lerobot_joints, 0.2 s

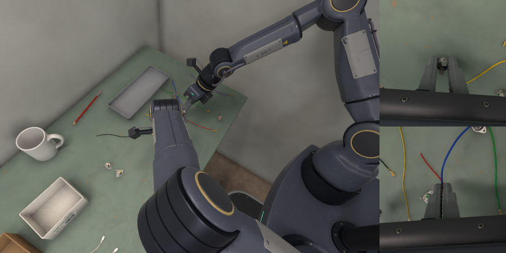R joints 25 52 35 95 124 -32 48, 568 -142 908, 30 30 -91, -12 -93 -35, 2. L joints -5 62 21 80 132 -60 87, 531 47 889, -1 6 -100, 61 -79 -5, 15. Torso joints 571. Camera 359 269 1548, 21 -47 -86, -84 -53 8
{"right_j1.pos": 25.1, "right_j2.pos": 51.6, "right_j3.pos": 34.7, "right_j4.pos": 95.1, "right_j5.pos": 123.5, "right_j6.pos": -32.1, "right_j7.pos": 48.0, "right_grip.pos": 2, "left_j1.pos": -5.3, "left_j2.pos": 61.7, "left_j3.pos": 20.9, "left_j4.pos": 79.6, "left_j5.pos": 131.6, "left_j6.pos": -60.1, "left_j7.pos": 86.7, "left_grip.pos": 14, "t1.pos": 571.1}

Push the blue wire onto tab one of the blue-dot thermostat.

{"right_j1.pos": 24.7, "right_j2.pos": 50.5, "right_j3.pos": 32.8, "right_j4.pos": 103.8, "right_j5.pos": 115.4, "right_j6.pos": -15.7, "right_j7.pos": 50.0, "right_grip.pos": 0, "left_j1.pos": -2.7, "left_j2.pos": 60.0, "left_j3.pos": 22.5, "left_j4.pos": 83.3, "left_j5.pos": 127.6, "left_j6.pos": -60.1, "left_j7.pos": 73.3, "left_grip.pos": 0, "t1.pos": 571.1}
